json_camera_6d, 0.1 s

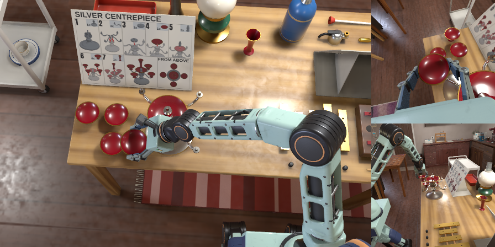R -163 60 1260, -61 20 77, 6 -95 29, 83. Base. Camera 1381, 1 -35 -94
{"arm": {"position": [-0.163, 0.060, 1.260], "rotation": [-0.791, -0.226, -0.569, 0.063, -0.954, 0.293], "gripper": 0.083}, "base": [0.000, 0.000, 0.000]}

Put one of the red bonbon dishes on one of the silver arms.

{"arm": {"position": [-0.163, 0.060, 1.261], "rotation": [-0.792, -0.226, -0.568, 0.062, -0.954, 0.293], "gripper": 0.104}, "base": [0.000, 0.000, 0.000]}
